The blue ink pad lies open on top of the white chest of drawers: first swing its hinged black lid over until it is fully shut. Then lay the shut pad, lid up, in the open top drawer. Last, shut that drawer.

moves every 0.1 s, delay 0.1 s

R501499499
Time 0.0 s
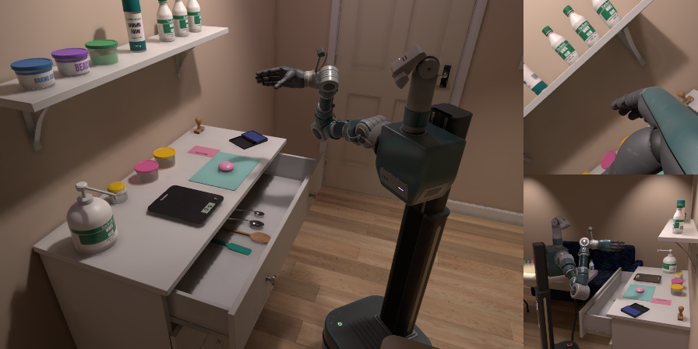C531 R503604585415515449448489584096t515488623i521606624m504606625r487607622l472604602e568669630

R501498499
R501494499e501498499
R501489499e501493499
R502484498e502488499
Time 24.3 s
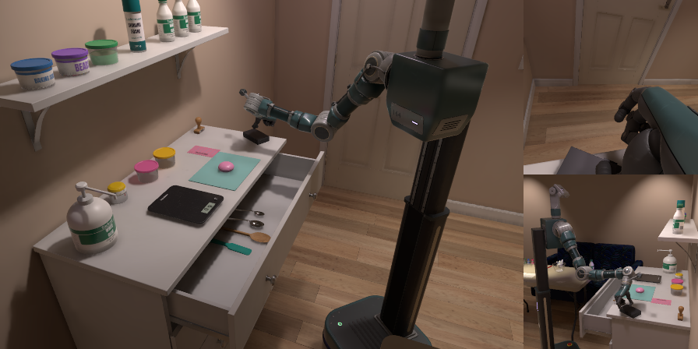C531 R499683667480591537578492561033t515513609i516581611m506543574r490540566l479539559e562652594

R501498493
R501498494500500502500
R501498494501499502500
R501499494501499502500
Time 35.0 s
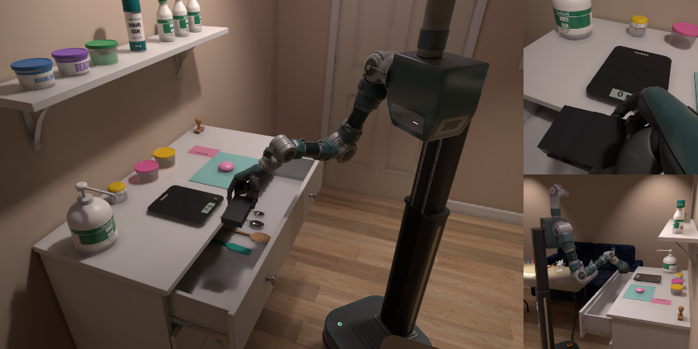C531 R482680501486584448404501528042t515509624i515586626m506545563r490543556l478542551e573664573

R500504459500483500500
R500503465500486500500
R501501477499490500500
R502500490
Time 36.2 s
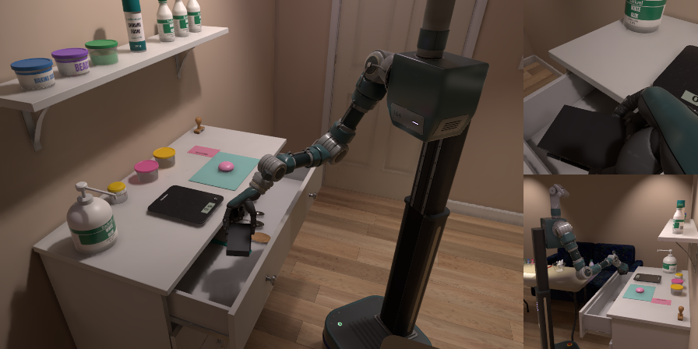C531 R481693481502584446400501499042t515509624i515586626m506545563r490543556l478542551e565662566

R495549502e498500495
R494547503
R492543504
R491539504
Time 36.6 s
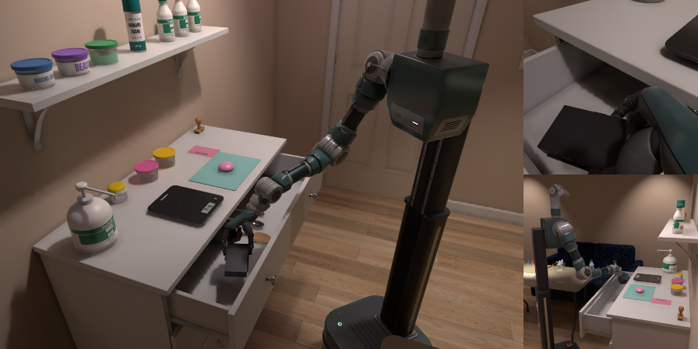C531 R479715482502584446400501498042t515509624i515586626m506545563r490543556l478542551e565663563

R491535504
R491529503
R493523503
R496512502500501500500
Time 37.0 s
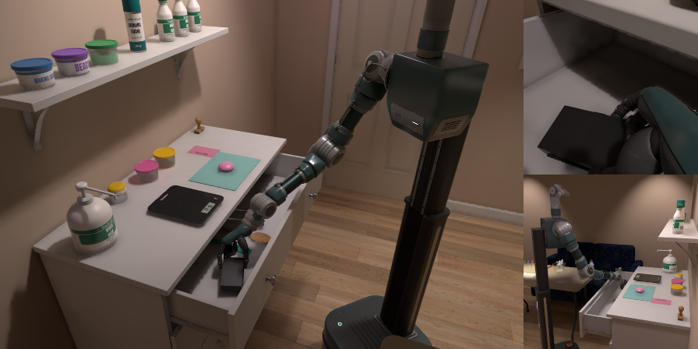C531 R475731484502584445400501498042t515509624i515586626m506545563r490543556l478542551e559661558

hold
hold
hold
hold
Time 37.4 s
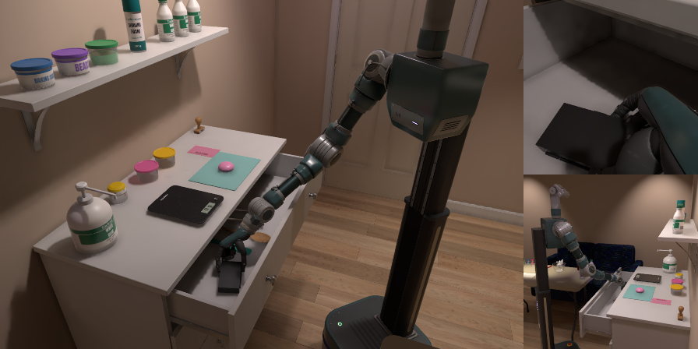C531 R473734484502584445400501499042t515509624i515586626m506545563r490543556l478542551e558660556

R501502500
R501504500
R501505500
R501505499
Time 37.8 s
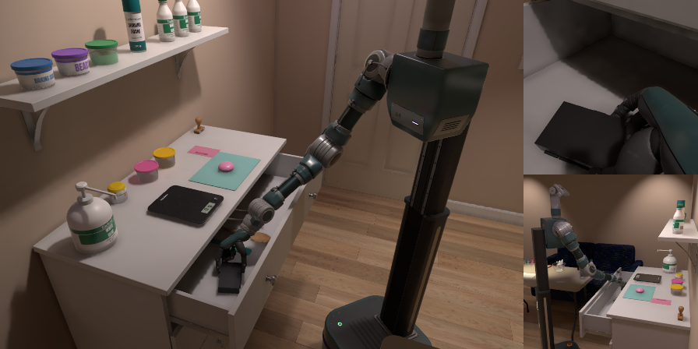C531 R473735484501584445400501499042t516508624i515586626m506545563r490543556l478542551e557659556

R502498500
hold
hold
hold
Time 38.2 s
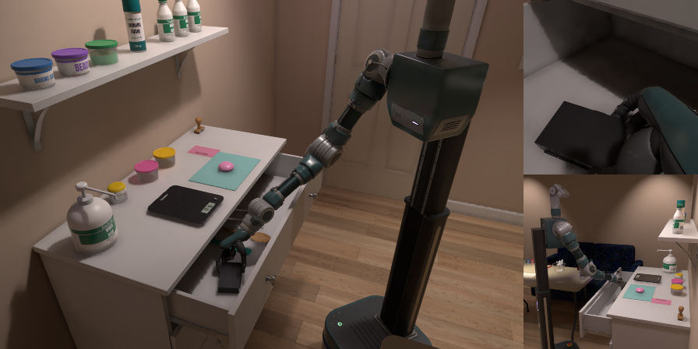C531 R473735484502584445400502499042t516509624i515586626m506545563r490543556l478542551e557659556

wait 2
Rt500509500i500492500
Rt501500500i500499500
Rt500499500i500501500
Rt500499500i500502500
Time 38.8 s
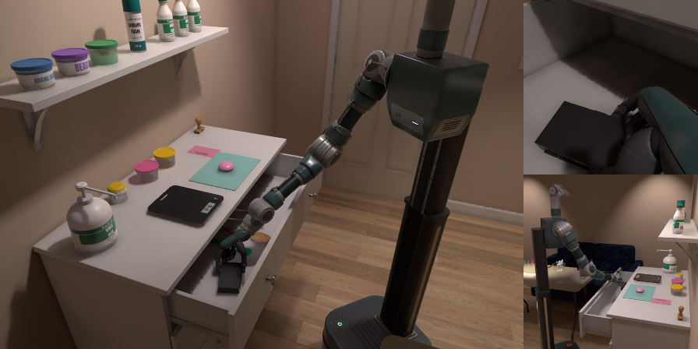C531 R473735484502584445400501499043t516507624i515587625m506545563r490543556l478542551e557659556

Rt500498500i500502500
Rt500498500i500502500
Rt499491500i500508500m500499504r500499504l500499503
Rt499488500i500511500m500498507
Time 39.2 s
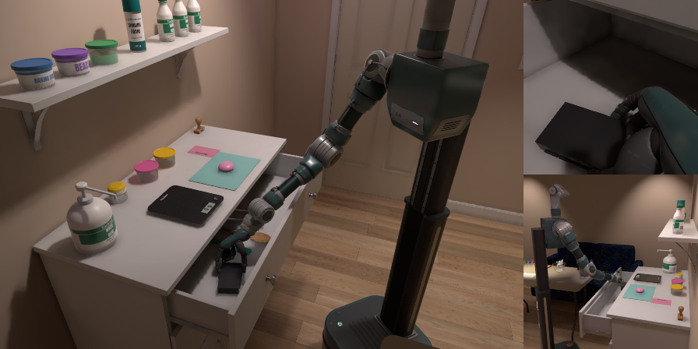C531 R473735484502584445400501499047t516505625i515590626m506545563r490543556l478542551e557659556

Rm500499509r500498507l501498506
Rl500499503
Rm500501504r500501503l500500503
Rm500501502r500500502l500500502
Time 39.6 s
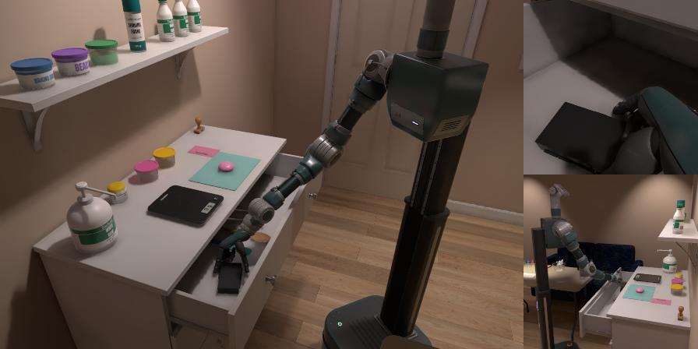C531 R473735484502584445400501499063t515493624i515601625m506543572r490541563l478540556e557659556

Rm500500502r500500502
hold
Rr500499501l501500501
R503494499r500499501
R504484498l500499501
R508474496l500499501
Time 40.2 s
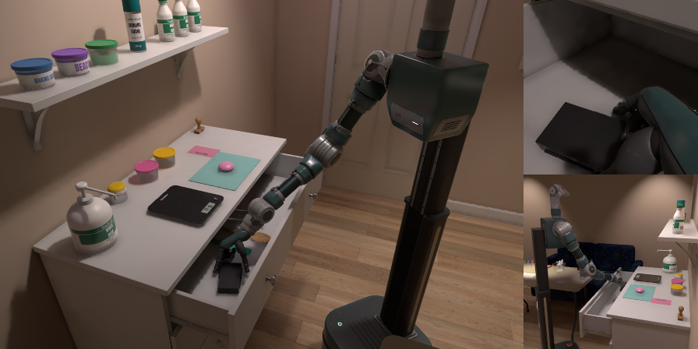C531 R473734484502584445400501499063t515493624i515600625m506543574r490540566l479540559e558660556

R513466495
R516459494
R514453495
R511450495
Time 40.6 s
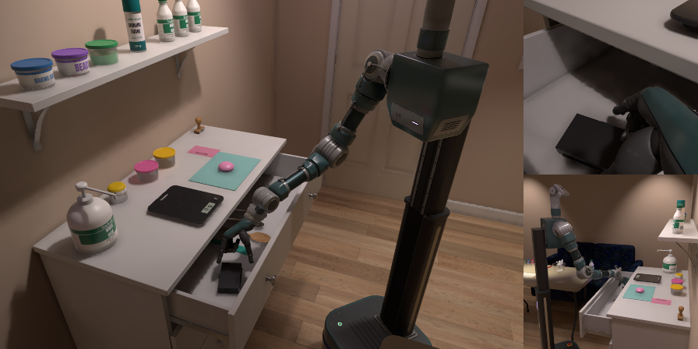C531 R478720483501584445400501499063t515493624i515600625m506543574r490540566l479539560e565663561

R509448496
R508448497e497498509
R508448498500500501500e494497508
R517454499500502501500
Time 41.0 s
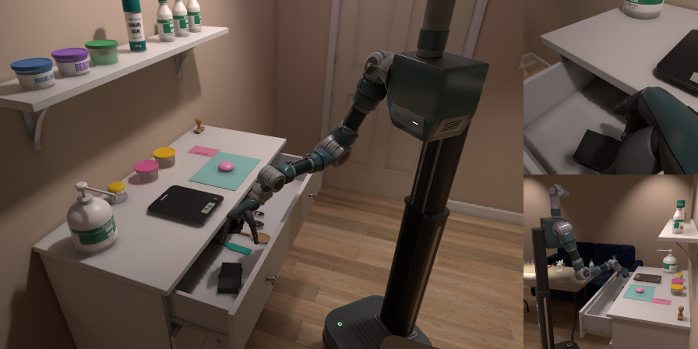C531 R481698481501584445400501500063t515493624i515600625m506543574r490540566l479539560e567663565

R532466504501506502500
R545480507501509502500
R552494510500512503500e549511505
R554503511500513503500e548507513
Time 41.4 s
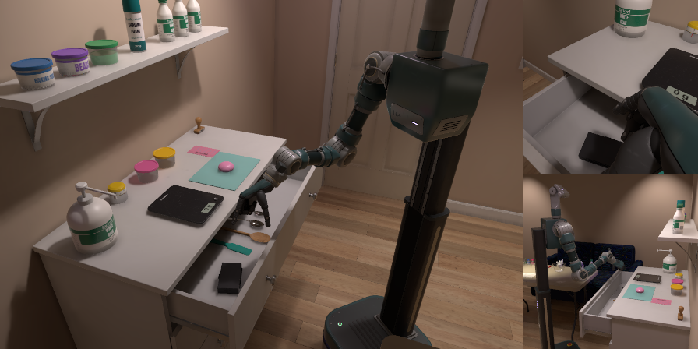C531 R493683483494584446400498508063t515493624i515600625m506543574r490540566l479539560e575666567

R554507511501513503500e547504514
R553507511501513503500e544500515
R553506511501513503500e539497517
R553507512501512504500e538495517
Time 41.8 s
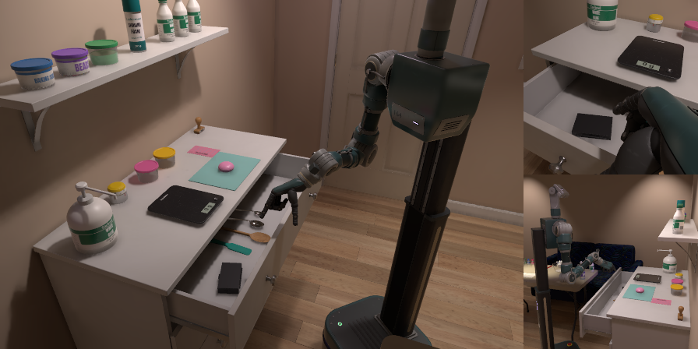C531 R515684489480584449404494528063t515493624i515600625m506543574r490540566l479539560e596668572

R552511513501513504500e543493513
R547518516501513503500e541490513
R539527520500513503500e537488514
R528536524501512503500e530489514
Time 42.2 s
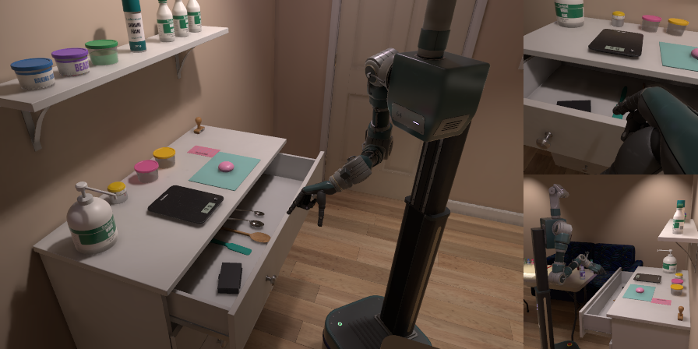C531 R536688496466583456412488546063t515493624i515600625m506543574r490540566l479539560e613665579

R519541526501511503500e521491511
R511542526501510503500e513493509
R507542525501509502500e508495505
R500535521500507501500e502498503
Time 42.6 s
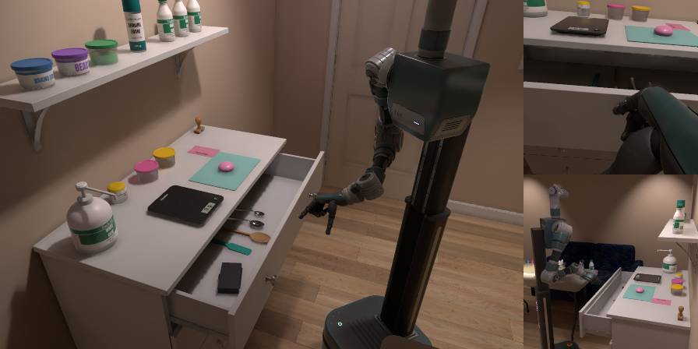C531 R544705508455581463422484560063t515493624i515600625m506543574r490540566l479539560e623661584

R491523515500504501500e494501502
R488511509
R493504503
R498501500
